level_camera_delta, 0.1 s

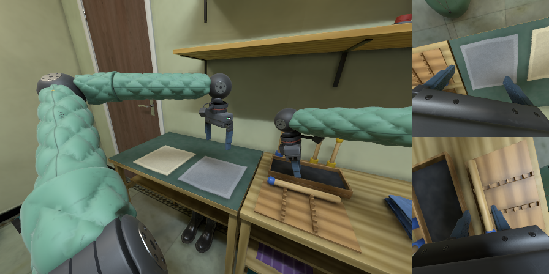R 362 341 503, 31 94 -14, -53 5 -85, 47. L 46 237 553, 0 100 0, -60 0 80, 110. Base. Camera 452, 0 37 93, 100 0 0

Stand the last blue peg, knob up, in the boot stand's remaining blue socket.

R503516497492495495500 L500500500 B500500500
